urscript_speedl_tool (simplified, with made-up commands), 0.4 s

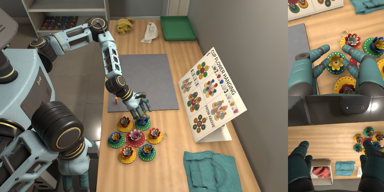R -143 519 181, 0 100 0, -2 0 100, 112, tips 19 -66 131, 19 66 131, -19 66 131, -19 -66 131. L 30 782 549, 62 77 -16, -25 0 -97, 25, tips 19 21 131, 19 -21 131, -19 -21 131, -19 21 131. Base. Camera 881, 2 76 65, 100 -3 0

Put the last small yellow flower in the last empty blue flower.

right: speedl(in_tool([0.000, 0.000, 0.000, 0.00, 0.00, 0.00]), a=5)
right: rq_move(0)
right: set_thumb([0.000, 0.000, 0.000])
right: set_index([0.000, 0.000, 0.000])
right: set_middle([0.000, 0.000, 0.000])
right: set_ring([0.000, 0.000, 0.000])
left: speedl(in_tool([-0.023, 0.002, 0.021, 0.00, 0.00, 0.00]), a=5)
left: rq_move(197)
left: set_thumb([0.000, 0.000, 0.000])
left: set_index([0.000, 0.000, 0.000])
left: set_middle([0.000, 0.000, 0.000])
left: set_ring([0.000, 0.000, 0.000])
set_base([0.000, 0.000, 0.000])
